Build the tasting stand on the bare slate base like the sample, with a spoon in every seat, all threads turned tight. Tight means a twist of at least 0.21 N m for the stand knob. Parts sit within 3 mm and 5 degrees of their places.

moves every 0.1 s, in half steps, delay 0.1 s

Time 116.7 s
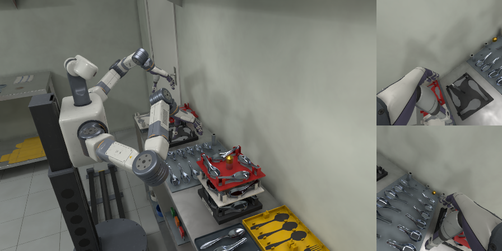C527 R490648521500600500594500533096t515488623i521606624m504606625r487607622l472604602e461632435 L458629620500600500406500467096t515512623i521394624m504394625r487393622l472396602e385611673

hold
R500498500 L500498500
R500490500e500490500 L500490500e500490500
R500478500e500478500 L500478500e500478500
R500468500e500466500 L500466500e500466500
R498458499e500458500 L500458500e500458500
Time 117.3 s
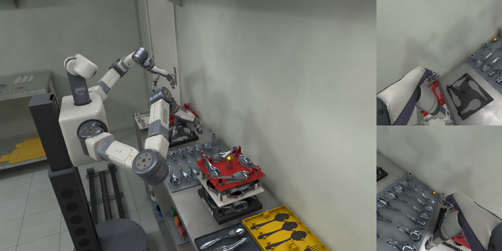C527 R490646521500600500594500533096t515488623i521606624m504606625r487607622l472604602e461630436 L458627620500600500406500467096t515512623i521394624m504394625r487393622l472396602e386609673

R500450500e502452501 L500450500e501452498
R500442500e502448504 L500444500e501448498
R500444500e501450503 L500444500e501450498
R500452500e500454500 L500452500e500454500
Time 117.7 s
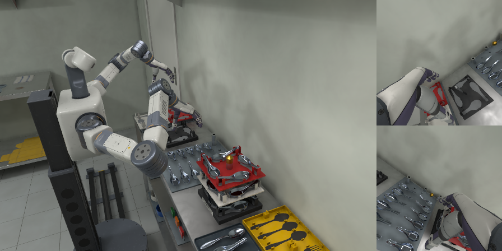C527 R490637521500600500594500533096t515488623i521606624m504606625r487607622l472604602e461621436 L458618620500600500406500467096t515512623i521394624m504394625r487393622l472396602e386600673

R500456500e500456500 L500456500e500456500
R500460500e500458500 L500460500e500458500
R500460500e500458500 L500460500e500458500
R500456500e500456500 L500456500e500456500
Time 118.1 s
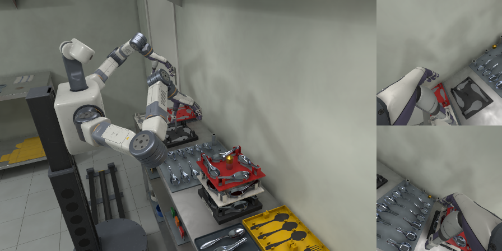C527 R490627521500600500594500533096t515488623i521606624m504606625r487607622l472604602e462612436 L458609620500600500406500467096t515512623i521394624m504394625r487393622l472396602e386591673

R500456500e500456500 L500456500e500456500
R500456500e500456500 L500456500e500458500
R500458500e500458500 L500458500e500458500
R500458500e500458500 L500458500e500458500
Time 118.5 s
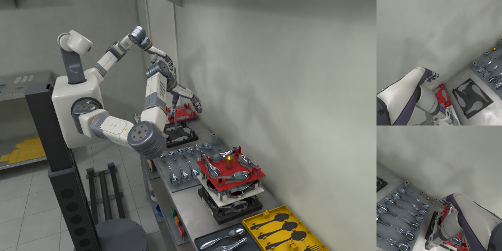C527 R490619521500600500594500533096t515488623i521606624m504606625r487607622l472604602e461604436 L458600620500600500406500467096t515512623i521394624m504394625r487393622l472396602e386583673

R500460500e500458500 L500460500e500458500
R500456500e500458500 L500458500e500458500
R500458500e500458500 L500458500e500458500
R500460500e500458500 L500458500e500458500
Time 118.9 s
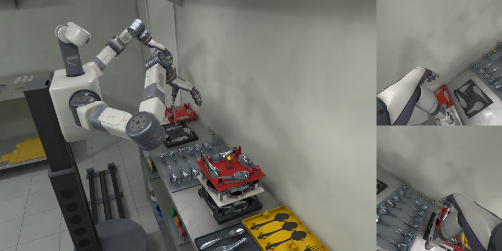C527 R490611521500600500594500533096t515488623i521606624m504606625r487607622l472604602e461596436 L458592620500600500406500467096t515512623i521394624m504394625r487393622l472396602e386575673

R500460500e500458500 L500458500e500458500
R500458500e500458500 L500458500e500458500
R500456500e500458500 L500458500e500458500
R500458500e500458500 L500458500e500458500
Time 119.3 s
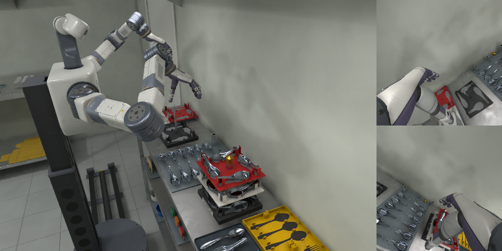C527 R490602521500600500594500533096t515488623i521606624m504606625r487607622l472604602e461586436 L458583620500600500406500467096t515512623i521394624m504394625r487393622l472396602e386565673

R500458500e500458500 L500458500e500458500
R500460500e500458500 L500460500e500458500
R500462500e498458499 L500462500e499460502
R500470500e498462496 L500470500e498462503
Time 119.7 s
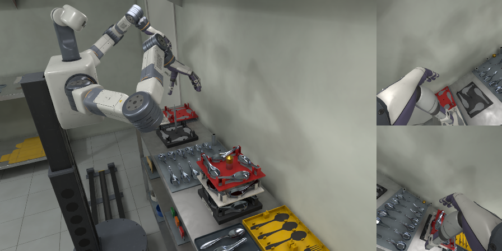C527 R490594521500600500594500533096t515488623i521606624m504606625r487607622l472604602e461577436 L458575620500600500406500467096t515512623i521394624m504394625r487393622l472396602e386557673

R500480500e498474496 L500480500e498474503
hold
hold
hold
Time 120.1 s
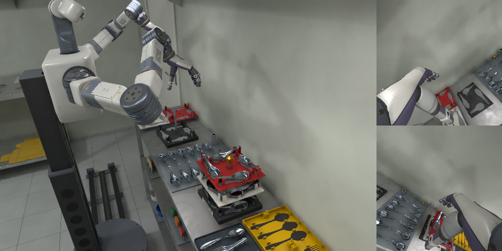C527 R490590521500600500594500533096t515488623i521606624m504606625r487607622l472604602e461574435 L458571620500600500406500467096t515512623i521394624m504394625r487393622l472396602e385553673

hold
hold
hold
Lm500502500
Li498500500m500519499r500511501l500502501
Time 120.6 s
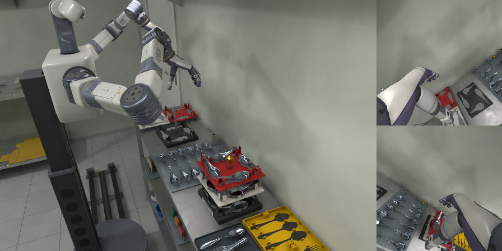C527 R490590521500600500594500533096t515488623i521606624m504606625r487607622l472604602e461574435 L458571620500600500406500467096t515512623i521394624m504394625r487393622l472396602e386553673

Li496500500m500544485r500542494l502524507
Li495500500m501555462r502564467l506554496
Lm502542456r503552448l507561468
Li498500500m502518468r502523455l504538454
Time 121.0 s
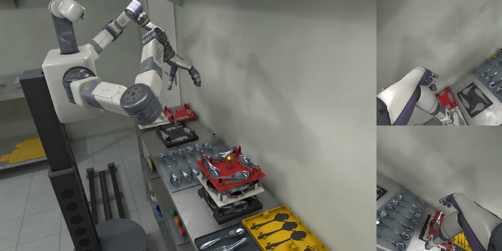C527 R490590521500600500594500533096t515488623i521606624m504606625r487607622l472604602e461574435 L458571620500600500406500467076t515512623i517395624m505447600r488449603l476436606e386553673

Lr501503476l502512463
Lm501501494l500500483
Lm500500496r500500497
R504508498 Lr500500498
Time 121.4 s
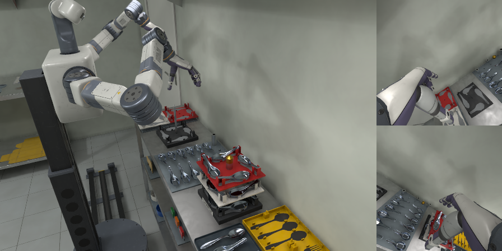C527 R490590521500600500594500533096t515488623i521606624m504606625r487607622l472604602e461574435 L458571620500600500406500467072t515512623i516395624m506456576r490460568l478461561e386553673

R506522494
R511548486
R515572479
R523598470
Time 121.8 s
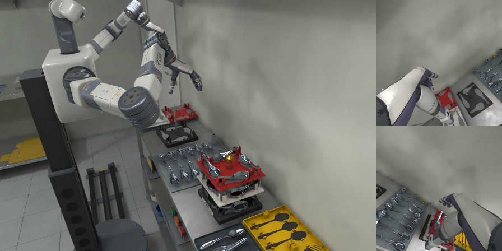C527 R492598519500600500594500533096t515488623i521606624m504606625r487607622l472604602e458577432 L458571620500600500406500467072t515512623i516395624m506456575r490460566l478462560e386553673

R529620464
R530628462
R526622464
R523604470
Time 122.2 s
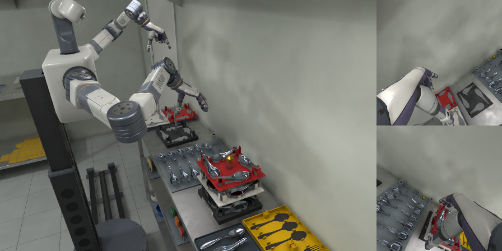C527 R497621512500600500594500533096t515488623i521606624m504606625r487607622l472604602e449584424 L458571620500600500406500467072t515512623i516395624m506456575r490460566l478462560e386553673

R520588475
R516566482
R511546486
R505524491
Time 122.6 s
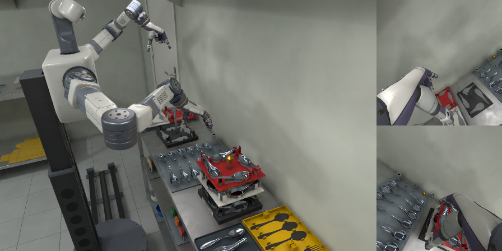C527 R500635508500600500594500533096t515488623i521606624m504606625r487607622l472604602e446586422 L458571620500600500406500467072t515512623i516395624m506456575r490460566l478462560e386553673

R502510497
hold
hold
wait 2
B500497498
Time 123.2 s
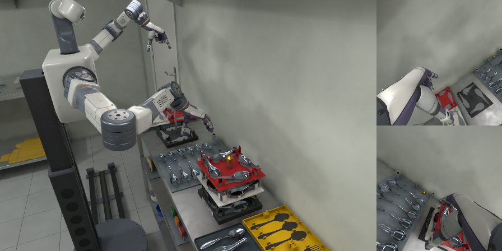C527 R501637507500600500594500533096t515488623i521606624m504606625r487607622l472604602e446587421 L458571620500600500406500467072t515512623i516395624m506456575r490460566l478462560e386553673

B500489493
B501478487
B501468480
B501457473
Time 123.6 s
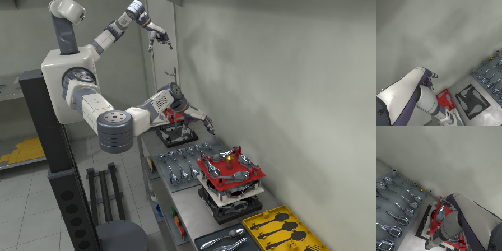C527 R502636496500600499595500530096t515488623i521606624m504606625r487607622l472604602e444587411 L463571611500600499405500470072t515512623i515395624m506456575r490460566l478462560e393553665

B503448467
B505442464
B506437461
B508434458
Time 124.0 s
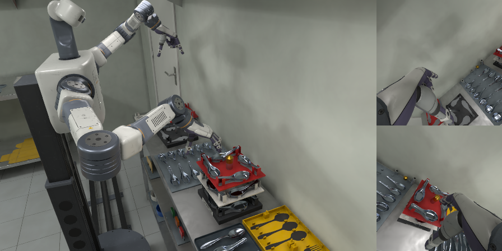C527 R506637463500600500598500521096t515488623i521606624m504606625r487607622l472604602e441587389 L477571581500600500402500479072t515512623i515395624m506456575r490460566l478462560e409553646

B511433457
B513432457
B515434458
B516439460
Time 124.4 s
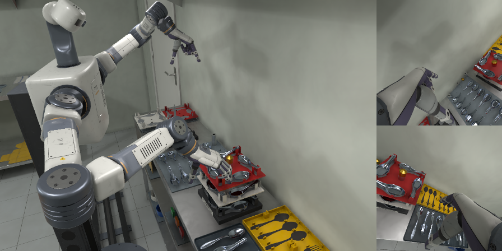C527 R509637415500600500600500507096t515488623i521606624m504606625r487607622l472604602e434587346 L497571535500600500400500493072t515512623i515395624m506456575r490460566l478462560e442553605

B516445464
B515453469
B513462475
B511471480
